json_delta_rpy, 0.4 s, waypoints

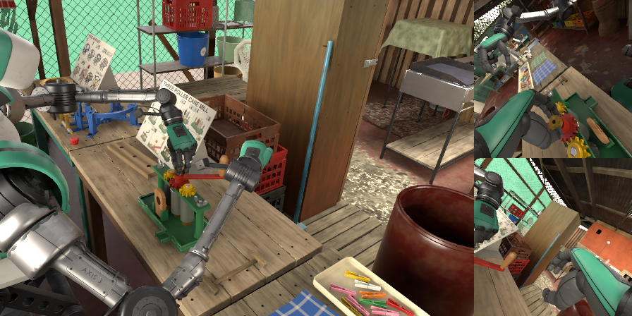R 599 -177 313, 47 39 -79, 61 50 61, 36, tips 15 21 124, 23 72 126, 7 72 125, -10 40 66, -21 39 60. L 514 60 205, 1 -2 -100, 6 100 -2, 21, tips 15 -27 124, 24 -63 125, 6 -65 126, -10 -43 56, -22 -42 51. Base. Camera -6 -839 840, 56 67 -49, 79 -61 8

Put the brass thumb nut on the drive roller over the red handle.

{"right": {"position": {"x": -0.4, "y": 0.0, "z": 0.4}, "rotation": {"roll": 0.1, "pitch": 0.0, "yaw": 0.0}, "grip": 0.38, "thumb": {"thumb_x": 0.1, "thumb_y": 0.8, "thumb_z": 0.0}, "index": {"index_x": -0.1, "index_y": 0.2, "index_z": 0.0}, "middle": {"middle_x": 0.1, "middle_y": 0.6, "middle_z": 0.1}, "ring": {"ring_x": -0.1, "ring_y": 0.1, "ring_z": -0.5}, "little": {"little_x": -0.5, "little_y": 0.1, "little_z": -0.7}}, "left": {"position": {"x": -2.4, "y": 1.2, "z": -1.1}, "rotation": {"roll": 0.2, "pitch": -0.4, "yaw": -45.9}, "grip": 0.08, "thumb": {"thumb_x": 1.7, "thumb_y": -17.7, "thumb_z": -5.3}, "index": {"index_x": -1.5, "index_y": 8.0, "index_z": -2.7}, "middle": {"middle_x": 0.0, "middle_y": 9.9, "middle_z": -3.9}, "ring": {"ring_x": -0.1, "ring_y": -0.2, "ring_z": -0.1}, "little": {"little_x": 0.6, "little_y": 0.5, "little_z": 0.3}}, "base": {"forward": 0.0, "left": 0.1, "turn_left": 0.0}}
